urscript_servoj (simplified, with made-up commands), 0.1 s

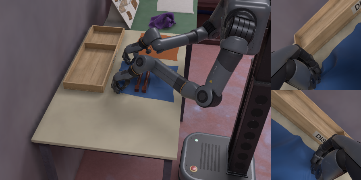R joints 13 12 -37 91 -14 -64 45, 582 -77 14, 9 -5 -99, 100 1 9, 0, tips 18 43 119, 24 57 122, 6 61 123, -14 60 121. L joints 11 26 -37 98 -4 -62 46, 577 158 14, 8 5 -100, -100 0 -8, 0, tips 18 -44 120, 24 -57 123, 6 -59 123, -14 -58 121. Torso joints 745. Base. Camera 227 1426 1120, 16 -75 -65, -98 -21 0
right: servoj([0.2289, 0.2052, -0.6514, 1.5854, -0.2364, -1.1100, 0.7929])
right: rq_move(255)
right: set_thumb([0.018, 0.043, 0.119])
right: set_index([0.024, 0.057, 0.122])
right: set_middle([0.006, 0.061, 0.123])
right: set_ring([-0.014, 0.060, 0.121])
left: servoj([0.1944, 0.4542, -0.6397, 1.7116, -0.0641, -1.0772, 0.8115])
left: rq_move(255)
left: set_thumb([0.018, -0.044, 0.120])
left: set_index([0.024, -0.057, 0.123])
left: set_middle([0.006, -0.059, 0.123])
left: set_ring([-0.014, -0.058, 0.121])
set_torso([0.745])
set_base([0.000, 0.000, 0.0000])

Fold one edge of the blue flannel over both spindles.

right: servoj([0.2244, 0.2033, -0.6506, 1.5810, -0.2508, -1.1012, 0.8058])
right: set_thumb([0.018, 0.045, 0.120])
right: set_index([0.024, 0.054, 0.122])
right: set_middle([0.006, 0.059, 0.123])
right: set_ring([-0.014, 0.058, 0.121])
left: servoj([0.1952, 0.4536, -0.6406, 1.7028, -0.0628, -1.0737, 0.8115])
left: set_thumb([0.018, -0.048, 0.119])
left: set_index([0.024, -0.054, 0.122])
left: set_middle([0.006, -0.058, 0.122])
left: set_ring([-0.014, -0.057, 0.121])
set_base([0.000, 0.000, -0.0001])
